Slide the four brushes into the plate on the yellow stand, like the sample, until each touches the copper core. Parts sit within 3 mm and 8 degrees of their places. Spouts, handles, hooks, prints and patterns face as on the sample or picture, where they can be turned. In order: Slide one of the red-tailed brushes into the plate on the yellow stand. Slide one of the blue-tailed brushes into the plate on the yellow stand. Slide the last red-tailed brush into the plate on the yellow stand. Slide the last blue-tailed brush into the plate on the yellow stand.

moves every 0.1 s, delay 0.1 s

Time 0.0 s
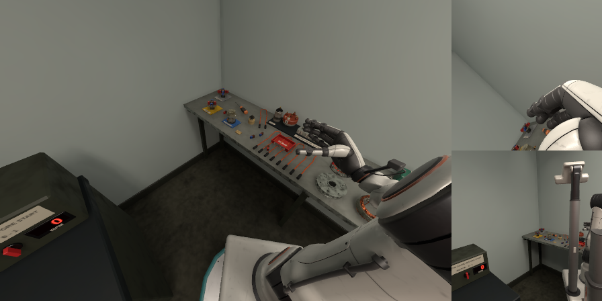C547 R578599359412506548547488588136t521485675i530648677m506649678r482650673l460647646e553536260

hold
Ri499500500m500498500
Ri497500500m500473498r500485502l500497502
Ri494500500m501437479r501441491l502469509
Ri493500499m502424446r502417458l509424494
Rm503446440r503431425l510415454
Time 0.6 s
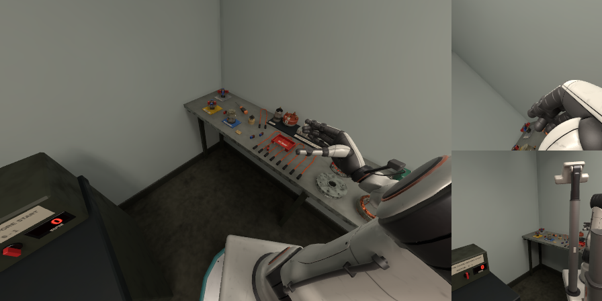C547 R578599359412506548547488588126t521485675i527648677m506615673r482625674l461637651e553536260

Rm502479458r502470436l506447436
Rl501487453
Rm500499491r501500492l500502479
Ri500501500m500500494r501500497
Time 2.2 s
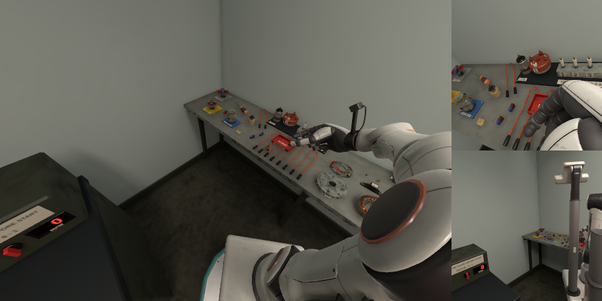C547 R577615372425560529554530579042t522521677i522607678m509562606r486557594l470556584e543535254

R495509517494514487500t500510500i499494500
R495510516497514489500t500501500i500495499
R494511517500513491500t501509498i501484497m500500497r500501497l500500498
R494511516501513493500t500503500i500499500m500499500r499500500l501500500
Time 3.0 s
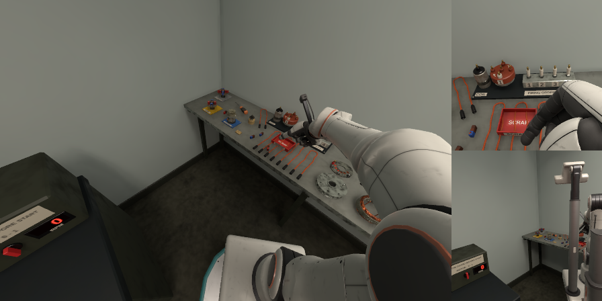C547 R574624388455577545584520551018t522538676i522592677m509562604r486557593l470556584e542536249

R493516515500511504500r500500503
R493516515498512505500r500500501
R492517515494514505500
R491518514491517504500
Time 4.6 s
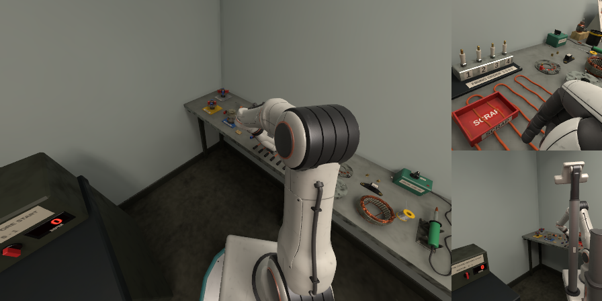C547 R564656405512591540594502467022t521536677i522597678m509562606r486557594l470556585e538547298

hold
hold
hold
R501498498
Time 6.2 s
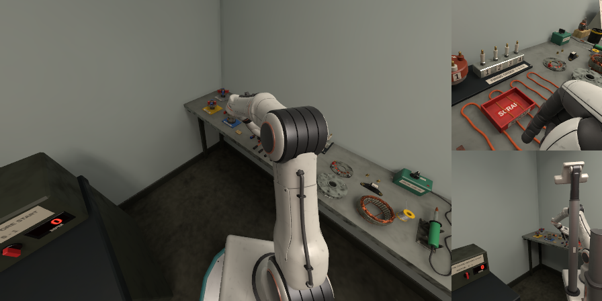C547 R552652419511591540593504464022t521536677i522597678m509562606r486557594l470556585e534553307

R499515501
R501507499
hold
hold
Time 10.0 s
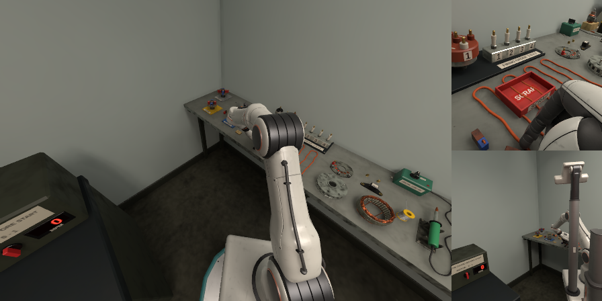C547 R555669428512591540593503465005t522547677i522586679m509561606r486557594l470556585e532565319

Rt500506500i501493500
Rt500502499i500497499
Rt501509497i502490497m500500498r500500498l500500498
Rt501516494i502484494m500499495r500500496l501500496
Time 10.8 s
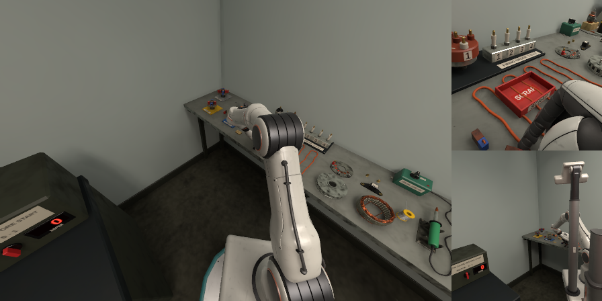C547 R555669428512591540593503465000t522552676i523580678m509561601r486557590l470556581e532565319

R501483499i503480493m500500496r500501496l500501497
R502469498499498500500m500500496r500501496l500501497
R504456497499497499500
R507447495498495499500m500500496r499501496l500501497
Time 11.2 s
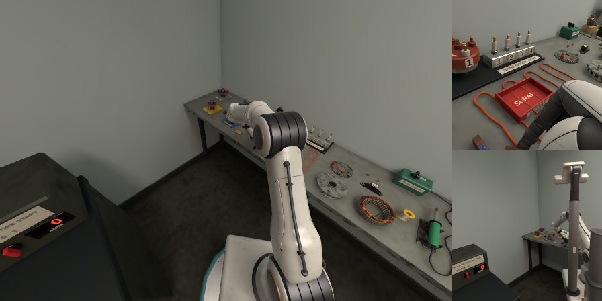C547 R555662428512591540594503466000t521552677i523579679m509561595r486558584l470558576e533562317

R510447492496493499500
R515450489495489499500m500501497r499502498l500501498
R520453487494484499500
R524460484493481500500m500502498r500502499
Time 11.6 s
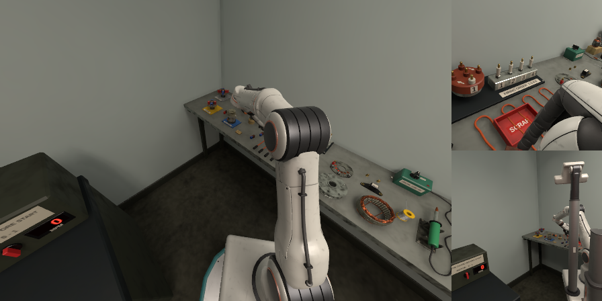C547 R559640425509593537597500477000t521552677i523579679m509562591r486559581l469559573e537552306

R526470481493479500500
R528480479493477500500
R528490479493476500500
R529496480494476501500
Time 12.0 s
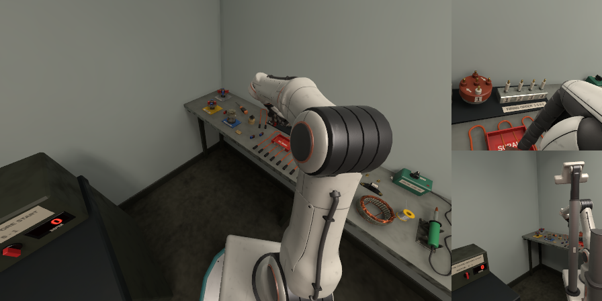C547 R569626417498596528600499510000t521552677i523579679m509564589r486560580l469559573e543543291

R528498480495476502500
R525499481496478503500
R523500482497480503500
R522502484497481503500
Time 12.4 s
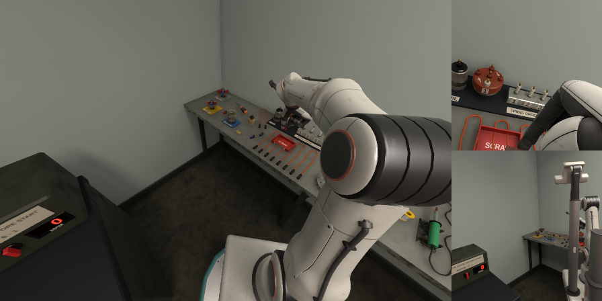C547 R581626409488598517590504544000t521552677i523579679m509564589r486560580l469559573e548539279

R520502486498483503500
R518503486499484503500
R517503487499485503500
R516505488499487504500
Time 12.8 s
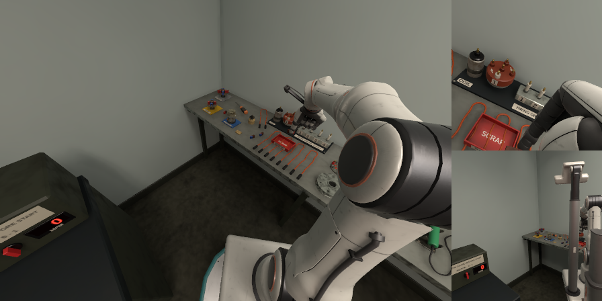C547 R589627402480597509574509567000t521552677i523579679m509564589r486560580l469559573e551538274

R514507490499488504500
R510508492500491502500
R506508495500495501500
R503506497500498501500
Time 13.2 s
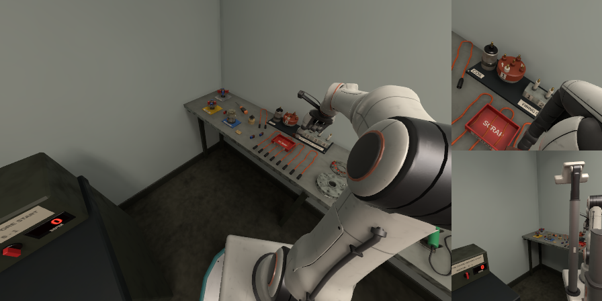C547 R594629398474597504561513578000t521552677i523579679m509564589r486560580l469559573e554538275

R501502498
hold
hold
hold
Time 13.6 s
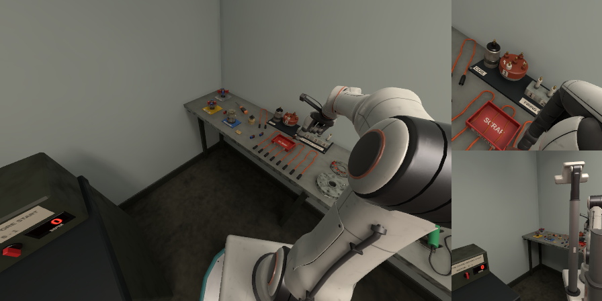C547 R595631397473596504559513580000t521552677i523579679m509564589r486560580l469559573e555538276

hold
hold
R499499499500499500500
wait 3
B501501500
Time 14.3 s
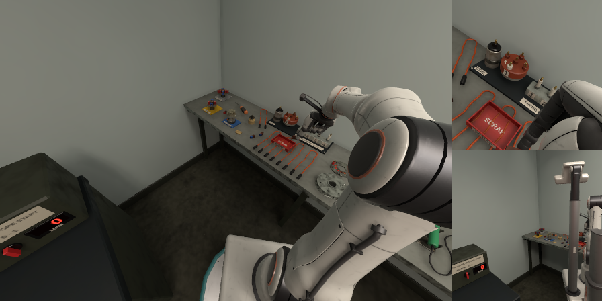C547 R595631397473596503558513580000t521552677i523579679m509564589r486560580l469559573e554538276

B505505500
B509509500
B513514500
B517518500
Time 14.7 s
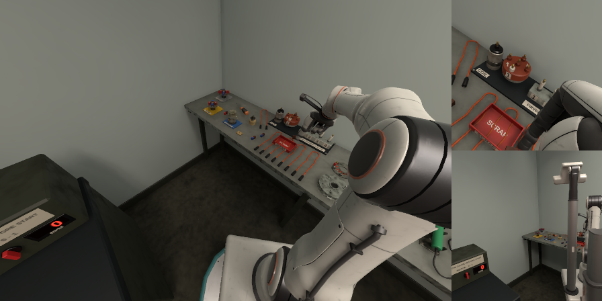C547 R595631397473596503558513580000t521552677i523579679m509564589r486560580l469559573e555538275

B522522500
B526526500
B528529500
B532533500
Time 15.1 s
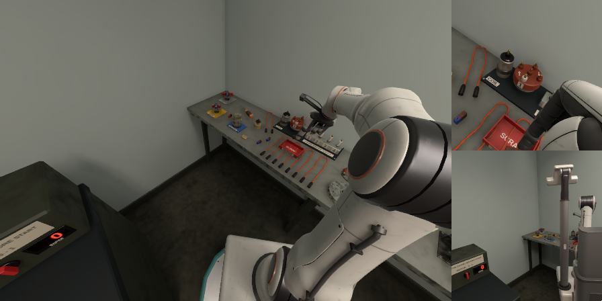C547 R595631397473596503558513580000t521552677i523579679m509564589r486560580l469559573e556538274

B535537500
B538540500
R499500500 B540542501
B543544501
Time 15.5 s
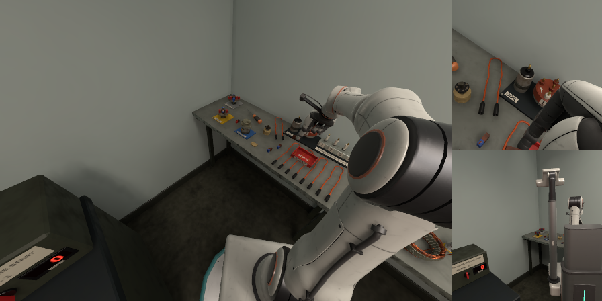C547 R595631397473596503558513580000t521552677i523579679m509564589r486560580l469559573e556538273

B546547500
B548549500
B548550500
B550551500
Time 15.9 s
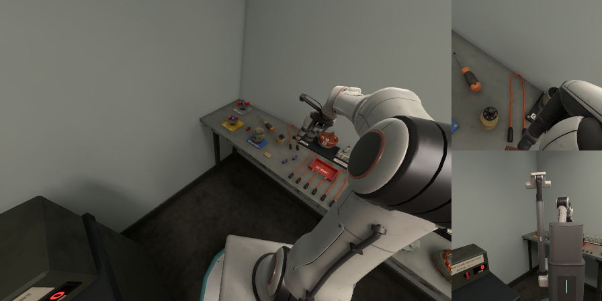C547 R595632397473596503558513580000t521552677i523579679m509564589r486560580l469559573e557538273

B550551500
B551552500
B550552500
B550552501
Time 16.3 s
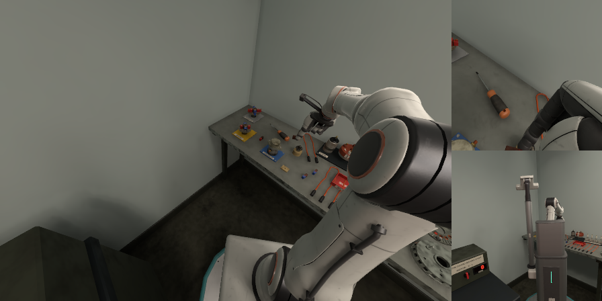C547 R595632397473596503558513580000t521552677i523579679m509564589r486560580l469559573e557538272

B549551501
B549551500
B547548500
B546547500
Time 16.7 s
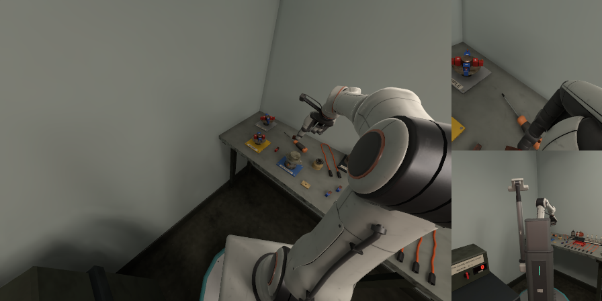C547 R595632397473596503558513580000t521552677i523579679m509564589r486560580l469559573e557538273

B543544500
B541542500
B538540500
B536537500
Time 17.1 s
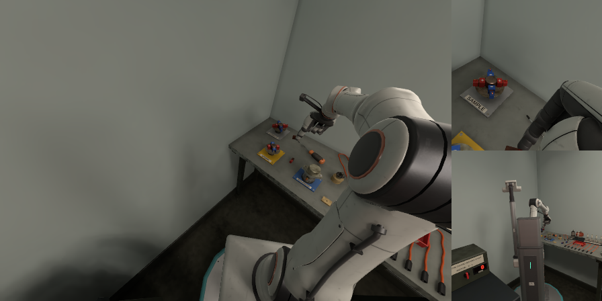C547 R595631397473596503558513580000t521552677i523579679m509564589r486560580l469559573e555538275

B532534500
B529530500
B525526500
B522522501
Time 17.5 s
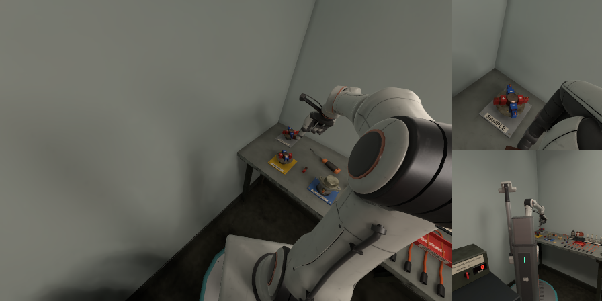C547 R595631397473596503558513580000t521552677i523579679m509564589r486560580l469559573e556538274

B517518501
B514514500
B509510500
B505505500
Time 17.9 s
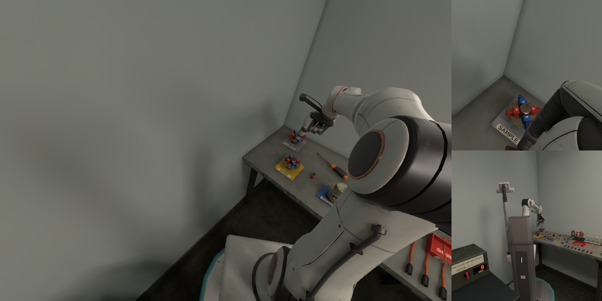C547 R595631397474596503558513580000t521552677i523579679m509564589r486560580l469559573e555538275

hold
hold
hold
hold
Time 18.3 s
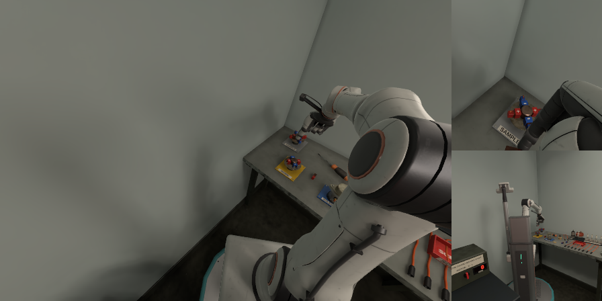C547 R595631397473596503558513580000t521552677i523579679m509564589r486560580l469559573e554538276

R503495496502498498500
R507491491504495496500
R513490485506491494500
R518493481506488493500
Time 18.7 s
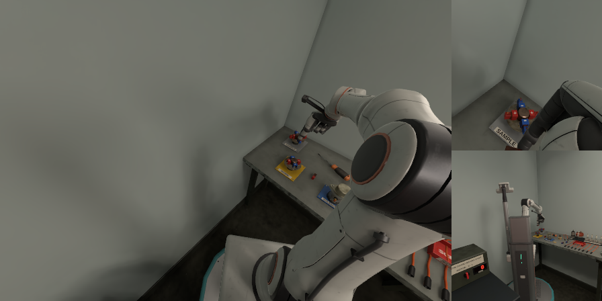C547 R597630396476597505556509583000t521552677i523579679m509564589r486560580l469559573e554538273

R521497480503487494500
R520499481501487497500
R520503483500486502500
R520506484500485506500
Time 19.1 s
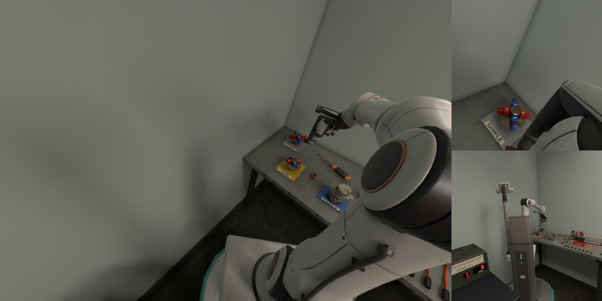C547 R607628387483598507537500593000t521552677i523579679m509564589r486560580l469559573e554537269

R518513486501485510500
R517520487502486512500
R514527490502488513500
R511532493501491512500
